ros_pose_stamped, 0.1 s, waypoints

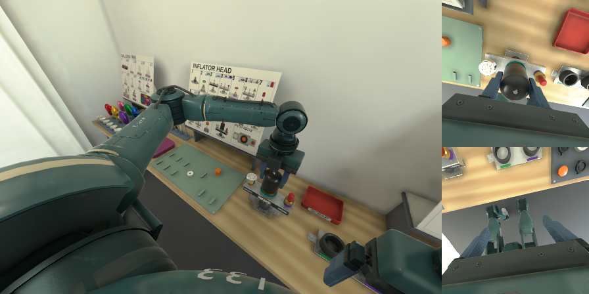R 244 -99 215, 0 0 -100, 0 -100 0, 110. L 439 114 140, 0 -1 -100, -1 -100 1, 52. Base. Camera 98 53 495, 63 49 -60, 61 -79 0
right_pose: {position: {x: 0.2435, y: -0.0986, z: 0.2154}, orientation: {x: -1.000, y: 0.000, z: 0.000, w: 0.000}}
right_gripper: {position: 0.1100}
left_pose: {position: {x: 0.4393, y: 0.1144, z: 0.1396}, orientation: {x: 1.000, y: -0.003, z: 0.000, w: 0.004}}
left_gripper: {position: 0.0522}
base: {forward: 0.0000, left: 0.0000, turn_left: 0.000}

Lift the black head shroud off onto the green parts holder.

right_pose: {position: {x: 0.2436, y: -0.0984, z: 0.2157}, orientation: {x: -1.000, y: 0.000, z: 0.000, w: 0.000}}
left_pose: {position: {x: 0.4393, y: 0.1144, z: 0.1426}, orientation: {x: 1.000, y: 0.004, z: -0.002, w: 0.006}}
left_gripper: {position: 0.0399}
base: {forward: -0.0005, left: -0.0002, turn_left: 0.000}
